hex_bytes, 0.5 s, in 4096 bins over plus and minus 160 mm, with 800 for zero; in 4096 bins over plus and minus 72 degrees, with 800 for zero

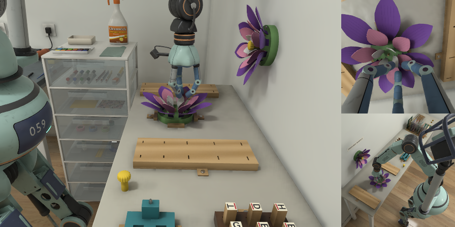R 46 289 740, 2 100 -1, 70 -1 71, 16, tips 0 -16 147, 15 9 147, -14 8 147. Base. Camera 365, 1 44 90, 100 -3 0

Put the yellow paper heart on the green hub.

6DD5AB6B08087FC7BCB4E80075F80088C84B7FF77B8577FD800800800
